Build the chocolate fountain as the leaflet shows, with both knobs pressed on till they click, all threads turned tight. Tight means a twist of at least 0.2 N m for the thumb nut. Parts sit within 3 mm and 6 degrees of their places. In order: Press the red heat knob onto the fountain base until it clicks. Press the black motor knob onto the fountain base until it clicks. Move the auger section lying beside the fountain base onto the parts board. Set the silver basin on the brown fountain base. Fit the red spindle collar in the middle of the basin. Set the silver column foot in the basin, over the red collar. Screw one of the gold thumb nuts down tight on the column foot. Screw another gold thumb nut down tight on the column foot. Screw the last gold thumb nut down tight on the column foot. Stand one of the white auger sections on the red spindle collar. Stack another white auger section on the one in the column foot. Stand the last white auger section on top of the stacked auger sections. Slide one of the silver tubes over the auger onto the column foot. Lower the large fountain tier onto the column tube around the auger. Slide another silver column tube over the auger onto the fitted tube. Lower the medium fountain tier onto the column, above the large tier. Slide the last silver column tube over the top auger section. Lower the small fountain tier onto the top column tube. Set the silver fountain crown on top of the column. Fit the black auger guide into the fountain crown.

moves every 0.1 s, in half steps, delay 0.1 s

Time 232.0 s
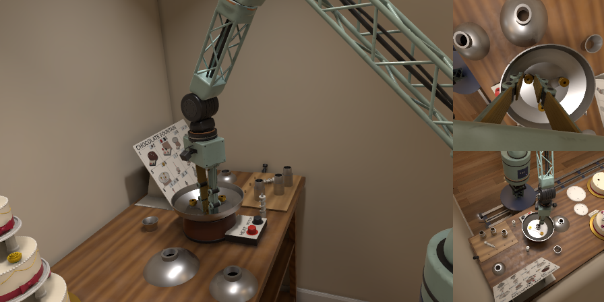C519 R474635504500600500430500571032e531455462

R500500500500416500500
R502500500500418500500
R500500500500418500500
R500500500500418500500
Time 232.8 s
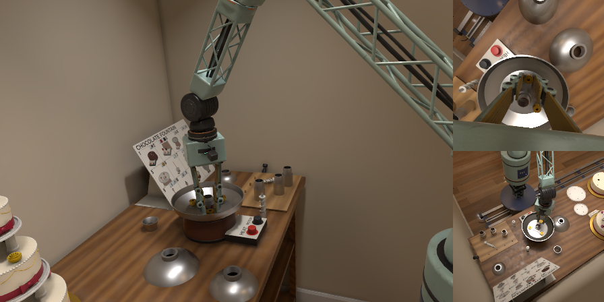C519 R475634504500600500406500466032e531455462

R502500500500418500500
R500500500500418500500
R500500500500418500500
R500500500500418500500
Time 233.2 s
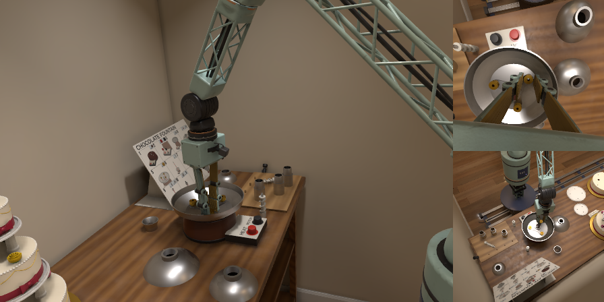C519 R475634504500600500448500414032e532455462

R500502500500416500500
R500500500500418500500
R500500500500418500500
R500500500500418500500
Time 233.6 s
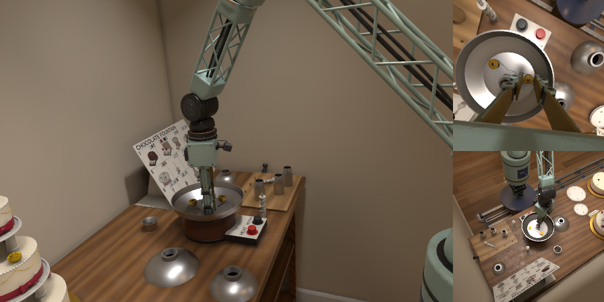C519 R475634504500600500507500400032e531455462

R500500500500418500500
R500500500500422500500
R500500500502448500500
R500500500500480500500
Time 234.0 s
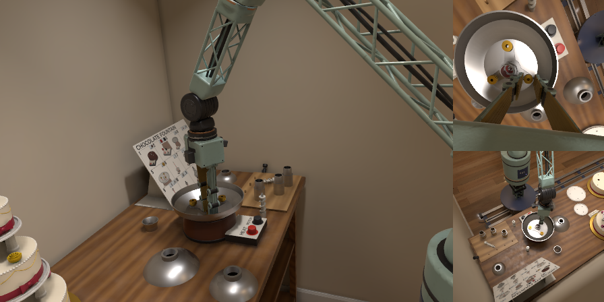C519 R475634504500600500556500417032e531455462

R500500500
R500500502500500500482
hold
hold
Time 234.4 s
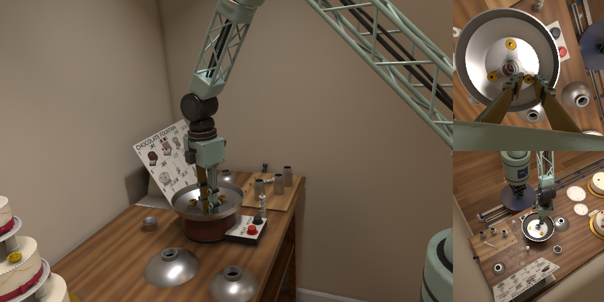C519 R475635504500600500557500418032e531455462

hold
hold
hold
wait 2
R500500500500534500500
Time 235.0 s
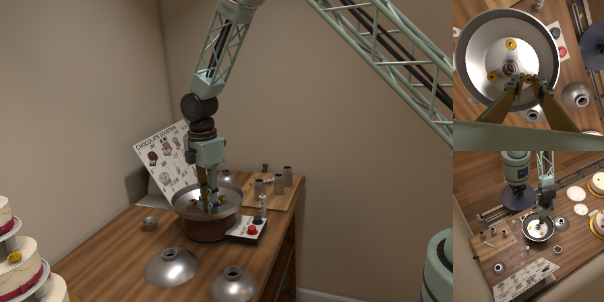C519 R475634504500600500557500418026e531455462

R500500500500568500500
R500500500500584500500
R500500500500584500500
R500500500500582500500
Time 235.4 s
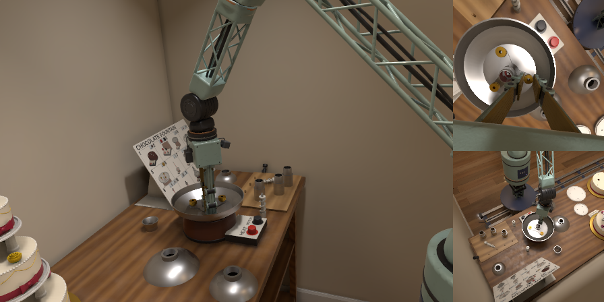C519 R475634504500600500521500402026e531455462

R500500500500582500500
R500500500500582500500
R500500500500582500500
R500500500500582500500
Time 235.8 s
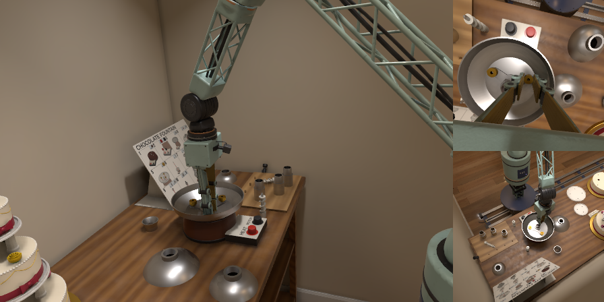C519 R475635504500600500455500411026e531455462

R500500500500582500500
R500500500500582500500
R500500500500582500500
R500500500500582500500
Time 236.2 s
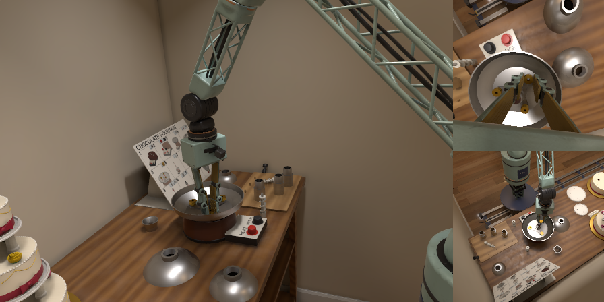C519 R475635504500600500416500446026e531455462

R500500500500582500500
R500500500500584500500
R500500500500584500500
R500500500500582500500
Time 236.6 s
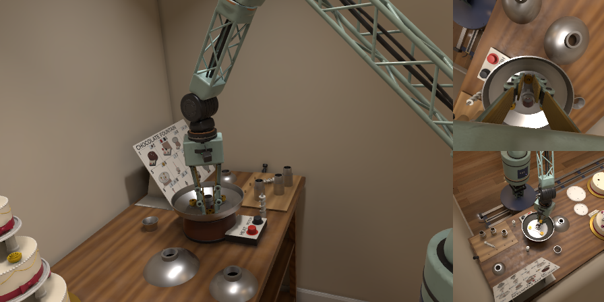C519 R475635504500600500401500512026e531455462

R500500500500582500500
R500500500500580500500
R500500500500560500500
R500500500500538500500
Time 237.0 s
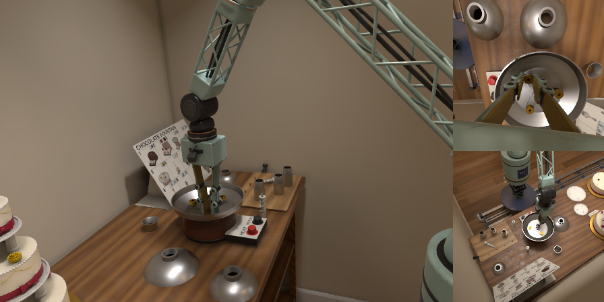C519 R475635504500600500419500559026e531455462

R500500500500532500500
R500500500500496500500
hold
hold
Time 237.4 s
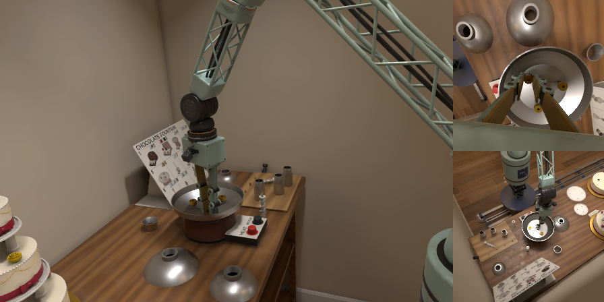C519 R475635504500600500428500569025e531455462

hold
hold
R500500500500518500500
R500500500500536500500
R500500500500546500500
